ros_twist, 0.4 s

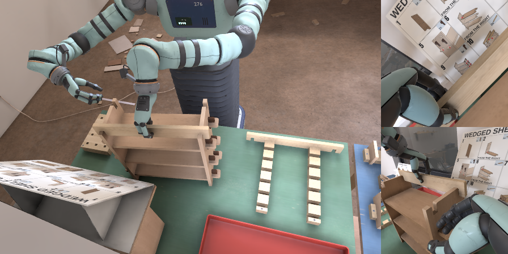R 527 -219 1129, -34 71 -62, 90 43 0, 20, tips 13 23 104, 18 55 105, 3 56 105. L 647 4 1130, 2 -1 -100, -100 -7 -2, 7, tips 13 -30 104, 18 -49 104, 4 -49 105. Base. Camera 991 298 1692, -53 -26 -81, -23 96 -15

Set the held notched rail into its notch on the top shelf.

right_twist: {linear: {x: 0.000, y: 0.000, z: 0.000}, angular: {x: 0.00, y: 0.00, z: 0.00}}
right_gripper: {position: 0.020}
right_thumb: {thumb_x: 0.000, thumb_y: 0.000, thumb_z: 0.000}
right_index: {index_x: 0.000, index_y: 0.000, index_z: 0.000}
right_middle: {middle_x: 0.000, middle_y: 0.000, middle_z: 0.000}
left_twist: {linear: {x: -0.001, y: 0.001, z: -0.040}, angular: {x: -0.01, y: 0.08, z: 0.00}}
left_gripper: {position: 0.000}
left_thumb: {thumb_x: 0.000, thumb_y: 0.000, thumb_z: 0.000}
left_index: {index_x: 0.000, index_y: 0.000, index_z: 0.000}
left_middle: {middle_x: 0.000, middle_y: 0.000, middle_z: 0.000}
cmd_vel: {linear: {x: 0.000, y: 0.000}, angular: {z: 0.000}}
